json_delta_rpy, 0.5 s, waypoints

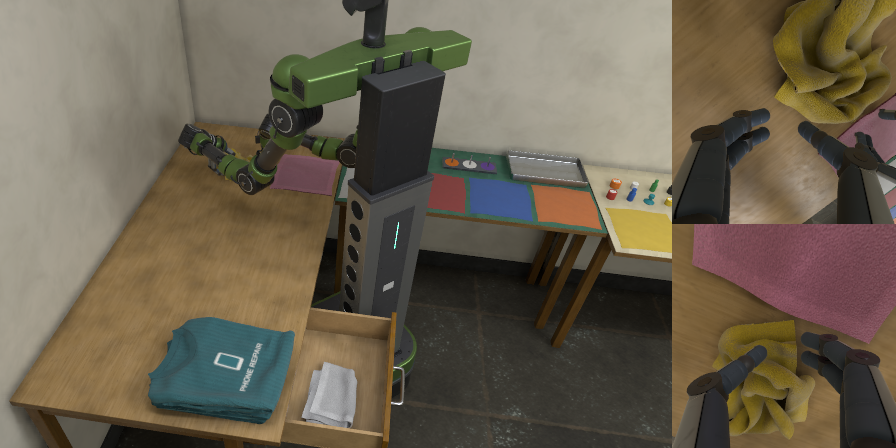R 608 61 820, 8 -2 -100, -97 22 -8, 37, tips 0 -27 145, 12 27 147, -12 26 146. L 612 247 844, 3 -27 -96, 12 -95 28, 30, tips 0 24 145, 12 -24 146, -12 -23 146. Base. Camera -1107 917 2113, 61 -44 -65, -55 -83 5

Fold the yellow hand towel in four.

{"right": {"position": {"x": 0.4, "y": 0.2, "z": -41.2}, "thumb": {"thumb_x": 0.0, "thumb_y": -0.1, "thumb_z": 0.0}, "index": {"index_x": 0.0, "index_y": -0.4, "index_z": -0.1}, "middle": {"middle_x": 0.0, "middle_y": -0.2, "middle_z": 0.0}}, "left": {"position": {"x": 12.4, "y": -4.3, "z": -53.3}, "rotation": {"roll": -5.6, "pitch": -0.9, "yaw": -10.0}, "thumb": {"thumb_x": 0.0, "thumb_y": 0.3, "thumb_z": 0.1}, "index": {"index_x": 0.0, "index_y": 0.1, "index_z": 0.1}, "middle": {"middle_x": 0.0, "middle_y": -0.4, "middle_z": 0.0}}}
